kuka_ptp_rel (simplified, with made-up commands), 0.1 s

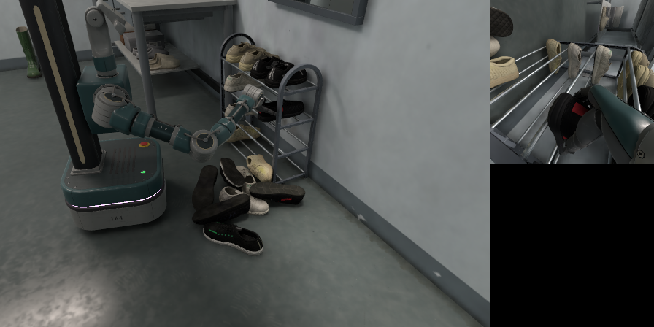R joints 66 19 -53 76 72 -56 -86, 709 61 381, 77 15 -62, -29 95 -13, 88, tips 8 -7 123, 21 95 125, 4 96 126, -13 97 122, -28 97 106. Torso joints 52. Base. Camera 274 -1282 1057, 20 80 -57, 97 -22 2

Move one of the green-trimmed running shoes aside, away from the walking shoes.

PTP_REL {A1 -0.29, A2 0.95, A3 0.04, A4 2.16, A5 -0.42, A6 -0.39, A7 1.40}
GRIP(90.7)
SET_thumb({thumb_x 4.1, thumb_y -1.0, thumb_z 0.5})
SET_index({index_x 0.0, index_y 3.4, index_z 0.0})
SET_middle({middle_x 0.3, middle_y 3.7, middle_z -0.1})
SET_ring({ring_x 0.8, ring_y 3.5, ring_z -0.2})
SET_little({little_x -0.7, little_y 3.5, little_z -1.8})
